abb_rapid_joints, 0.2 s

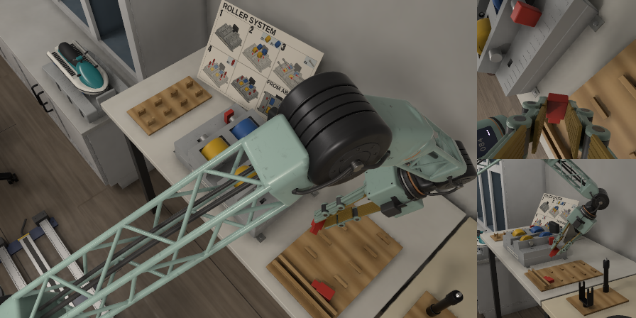R joints 18 55 79 15 83 -65, 749 -150 111, -48 42 -77, 48 -61 -63, 29. Torso joints 161. Camera 230 -343 1092, 39 41 -82, 75 -66 2
MoveAbsJ [18.4,55.0,79.1,14.5,83.3,-65.3], vmax, fine, tool0;
g_MoveTo 28.7;
Set_torso [160.8];

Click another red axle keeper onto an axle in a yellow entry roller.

MoveAbsJ [20.5,52.6,85.7,23.6,80.6,-85.1], vmax, fine, tool0;
g_MoveTo 19.0;
